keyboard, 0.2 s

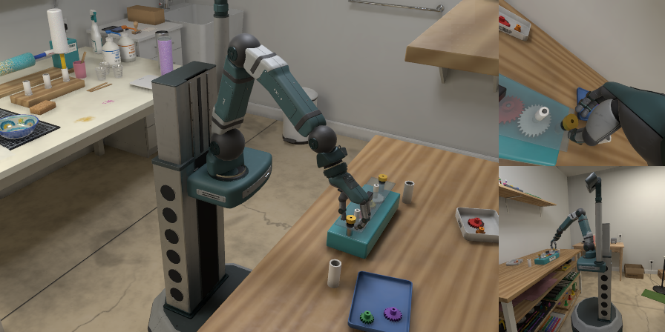R 281 808 1167, -1 100 0, 67 1 -74, 34, tips 13 21 124, 24 69 126, 7 69 125. Base. Camera 925, 0 48 88, 100 0 0

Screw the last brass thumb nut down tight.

> d5 w6 q1 x14
